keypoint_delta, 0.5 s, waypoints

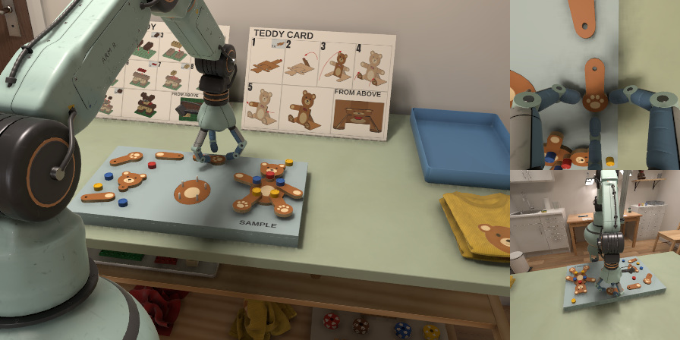R -86 612 1089, -1 100 -1, 71 1 71, 46, tips 0 -31 132, 27 15 133, -27 16 133. Base. Camera 657, 1 51 86, 100 -1 0

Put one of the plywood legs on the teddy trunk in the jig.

R500515500498500497504500504t500500500i500500500m500500500 B500500500
